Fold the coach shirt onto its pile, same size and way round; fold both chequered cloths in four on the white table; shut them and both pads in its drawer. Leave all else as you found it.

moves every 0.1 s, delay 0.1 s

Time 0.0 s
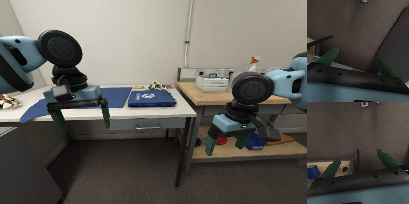C525 R559574311499600501402500479110e619502264 L450554312500600500402500479110e399516256 E488524

hold
E509500
E533500
E566501
E599501
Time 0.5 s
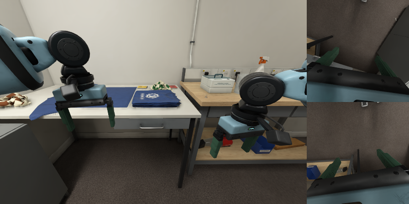C525 R568574304500600501401500490110e622502251 L460554317500600500401500490110e403516268 E494525

E623501
E634501
E629501
E608501
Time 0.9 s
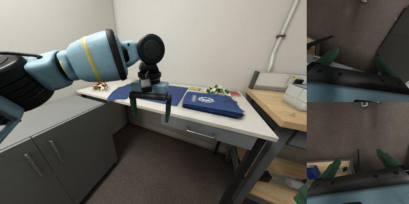C525 R599574259500600501409500542110e618502185 L512554325500600500409500542110e438516312 E525525

E575501
hold
hold
hold
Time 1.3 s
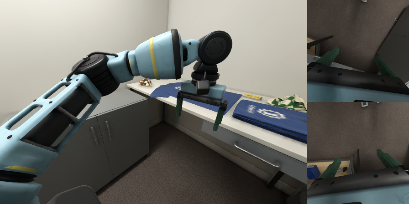C525 R604574233500600501423500564110e604502157 L537554319500600500423500564110e462516325 E540525

hold
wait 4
L500501500
R500501500e500497501 Le500498500
Re501495501
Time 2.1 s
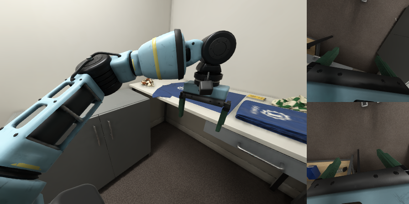C525 R604574232500600501423500564110e604502156 L538554319500600500423500564110e462516325 E540525

hold
Re501494502 Le499496501
Re501491503 Le499495501
Re501489503 Le499492500
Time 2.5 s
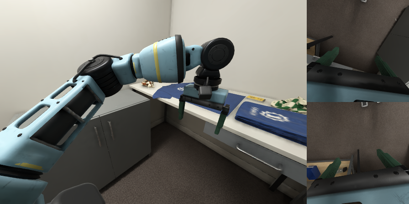C525 R604578233500600501423500564110e605503157 L538557320500600500423500564110e462518326 E540525

Re501491503 L500502500e499493500
Re501489504 Le499492500
Re502488504 Le499491501
Re502487505 Le499491501
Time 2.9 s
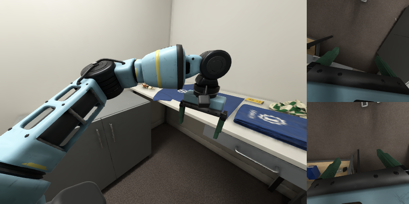C525 R606584235500600501423500564110e606505160 L540564321500600500423500564110e463520327 E540525

Re502487505 Le499490501
Re502486506 L500501500e499489500
Re502486506 Le499489500
Re502486506 Le499490500
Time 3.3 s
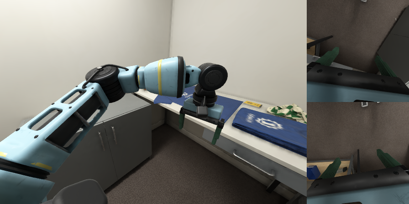C525 R607592236500600501423500564110e608507164 L541572323500600500423500564110e464524329 E540525

Re502487507 Le499490500
Re502487507 Le500490500
Re502487507 Le500490500
Re502487507 L500501500e500489500
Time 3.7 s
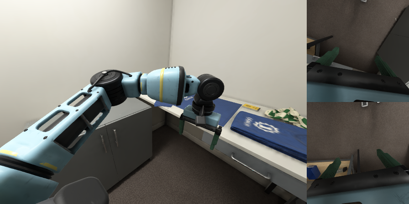C525 R609602238500600501423500564110e611509170 L543581324500600500423500564110e465528331 E540525

Re502487508 Le500489499
Re502487508 Le500489499
Re502487509 Le501489499
Re502486510 Le501487498
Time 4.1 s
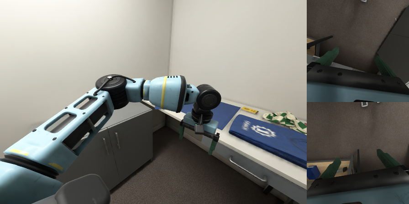C525 R610609240500600501423500564110e613513174 L544589326500600500423500564110e467532333 E540525

Re501485511 Le501486497
Re501486511 Le501486497
R500500499e500486511 L499501500e501486496
Re499486511 L499501500500500500500e501486495
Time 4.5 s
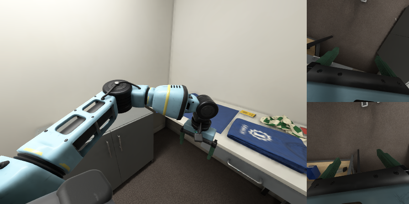C525 R613622244500600501423500564110e617517183 L547602330500600500423500564110e470537335 E540525

Re499487511 Le502486494
Re498488511 L500500500e503485492
R501500500e497489511 Le503485491
Re496491509 L500500500e503487490
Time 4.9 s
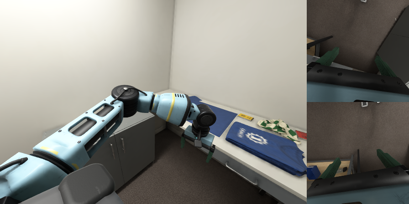C525 R617633248500600501423500564110e620524191 L551612334500600500423500564110e475543337 E540525

R500500500e495493507 Le502489490
R500498500e495493505 Le502490490
Re495496504 L499500500e502493490
R500499500e495497503 Le502494490
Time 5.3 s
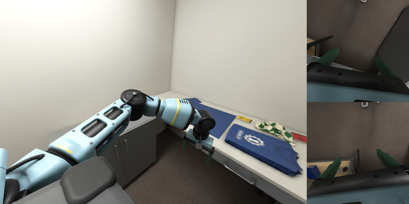C525 R622642254500600501423500564110e623530200 L556622340499600500423500564110e481547339 E540525

Re494496502 Le501493490
R500499500e495498501 L500500500e502496492
Re496498500 Le501497493
L500498500
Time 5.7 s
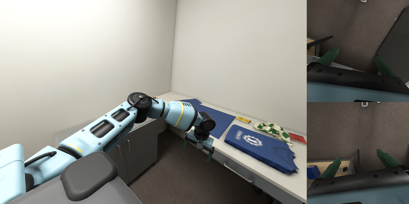C525 R626647259500600501423499564110e624534206 L560627345500600499423500564110e485550339 E540525

R501497501e497498499 Le500496496
Re498499499
R501497501
hold
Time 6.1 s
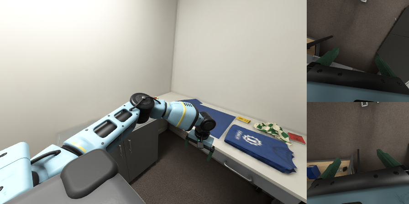C525 R627648261500600501423499564110e625535208 L562628347500600500423500564110e487551339 E540525

hold
hold
hold
E497501
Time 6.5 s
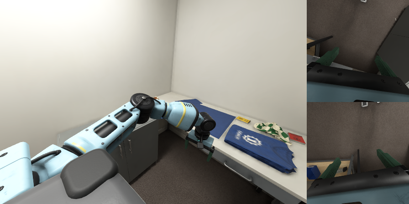C525 R627648261500600501423499564110e625535208 L561628347500600500423500564110e487551339 E540525

E479507
E449517
E419527
E401533
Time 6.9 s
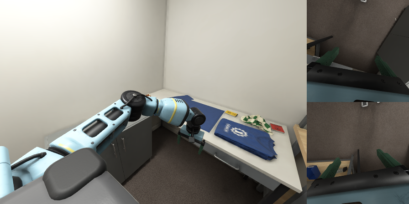C527 R622647275500600501416499554110e626534223 L547627353500600500416500555110e474550337 E533527

E405532
E431523
hold
hold
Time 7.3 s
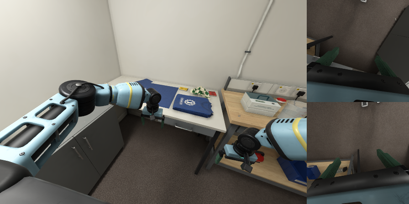C534 R596644317500600501402499520110e618531269 L497624362500600500402500520110e435547320 E512534

hold
hold
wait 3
E496511
E489536
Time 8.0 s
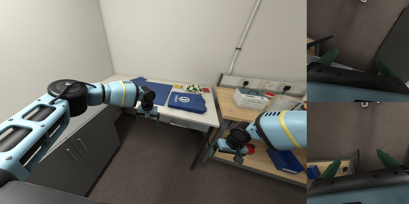C535 R593644320500600501401499517110e617531273 L493624362500600500401500517110e433547318 E510535

E479569
E471597
E468608
E471598
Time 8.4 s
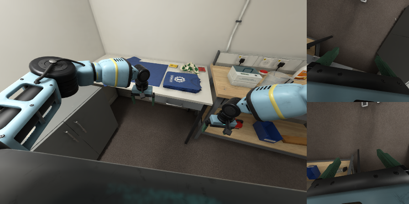C548 R586639328499600501401499510110e614526283 L484618363500600500401500510110e426541315 E506548

E480569
hold
hold
hold
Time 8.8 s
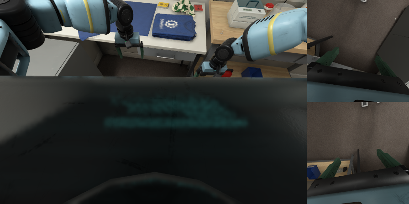C568 R576632342499600501400499500110e607519300 L470612366500600500400500500110e418535313 E500568

hold
hold
hold
L495499498500503500500
L489498495500505500495
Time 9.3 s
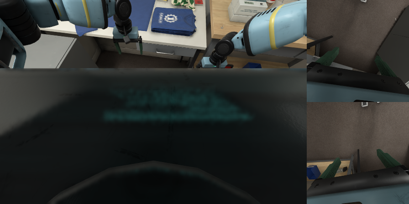C569 R575632342499600501400499500110e607519300 L469611366500600500400500500110e418534313 E500569

L482497493500508500500
L478496491500511500494
L472496489500514500500
L468495487500517500495
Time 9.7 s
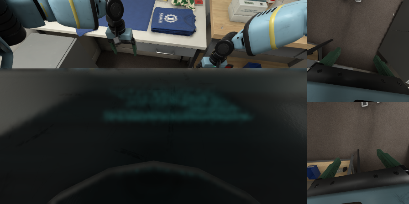C569 R575632342499600501400499500110e607519300 L459610362500600500402500517100e407533309 E500569

L466495486500517500500
L465495485500517500495e469493483
L466495485500517500500
L466495486500518500495
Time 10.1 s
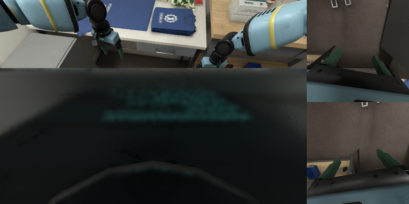C569 R575632342499600501400499500110e607519300 L447608357500600500408500539090e396531304 E500569

L466496486499517501500
L466495486499517501495
L466495486500517500500
L466495486500517500495e476497478
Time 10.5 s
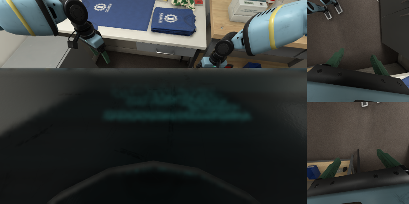C569 R575632342499600501400499500110e607519300 L432606351500600500421500562080e384530295 E500569

L466495486500517500500
L466495486500517500495
L466495486500517500500
L466495486499517501495
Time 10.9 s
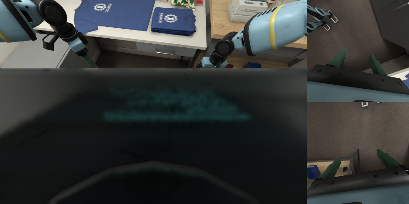C569 R575632342499600501400499500110e607519300 L417604345500600501439500580070e374530285 E500569

L466495486499517501500
L466495486500518500495
L466495486500518500500e484501473
L466495486500517500495e487500475
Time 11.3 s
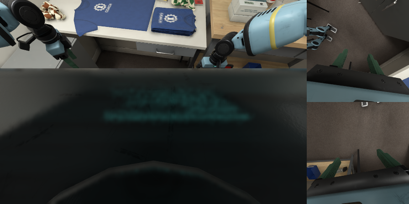C569 R575632342499600501400499500110e607519300 L402602339500600500462500593060e366532273 E500569

L466495485500517500500
L467495486500517500497
L470497488499515501500
L474496490500513501500
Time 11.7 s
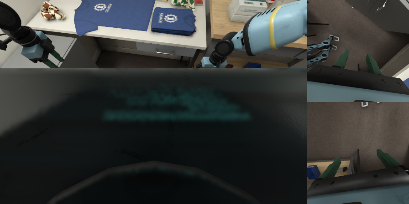C569 R575632342499600501400499500110e607519300 L388600333500600500487500599052e360533262 E500569

L481497492500510500500
L487498494500506500500
L493499497500503500500
L498500500500501500497
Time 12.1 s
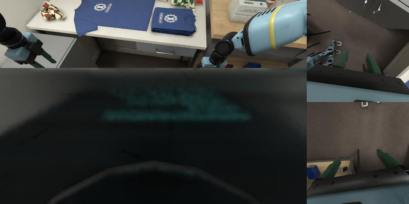C569 R575632342499600501400499500110e607519300 L380598330500600500499500600052e358534256 E500569

L500500501500500500497
hold
hold
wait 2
R502498500
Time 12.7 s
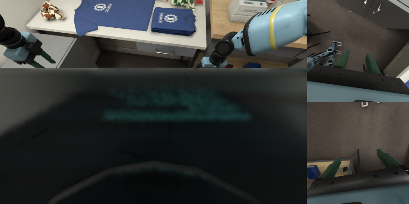C569 R575632342499600501400499500110e607519300 L380598330500600500500500600049e358535256 E500569

R504496501500499499500
R506494501501498499500
R509492502501497499500
R511489502501495499500
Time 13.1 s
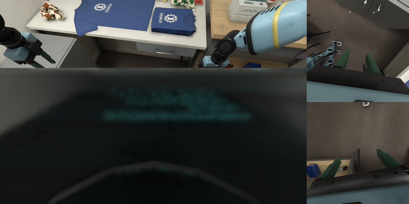C569 R577630342500600502400500498110e608518299 L380598330500600500500500600049e358535256 E500569

R513486502501494499500e506489492
R516484501501494499500e507487490
R517481501502493499500e509485487
R519479501502492499500e511486485
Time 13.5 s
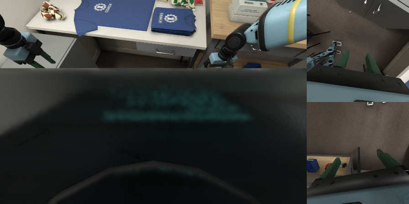C569 R584623343502600504401502489110e611514296 L380598330500600500500500600049e358535256 E500569

R520478500501491499500e512487484
R521477498501490499500e513487482
R521476496502489498500e514486479
R522474496502488499500e514486477
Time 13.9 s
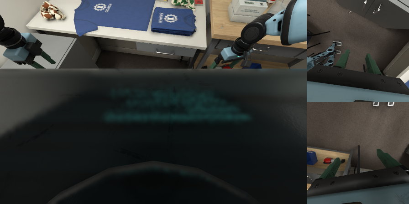C569 R593613342503600507403504475110e616508288 L380598329500600500500500600049e358535255 E500569

R522474494501488499500e514488476
R522475492501488499500e515490474
R522476490502488500500e516491471
R523477488502488500500e517493469
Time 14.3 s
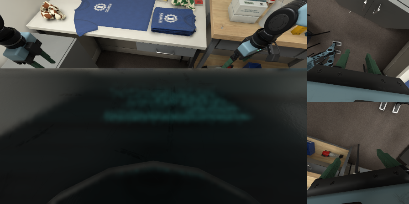C569 R604601340502599511410507456110e625501274 L380598330500600500500500600049e358535256 E500569

R523479487502489500500e517496469
R523482486501490500500e515498469
R524483484501492500500e515501468
R525489482501494500500e516506468
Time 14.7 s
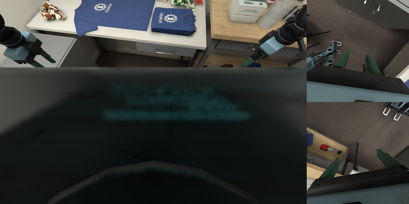C569 R614592333501599514418508443110e632501260 L380598330500600500500500600049e358535256 E500569

R524492481501496500500
R524493481501498501500
R522501479499499501500e514516473
R519504480498499501500e513519476
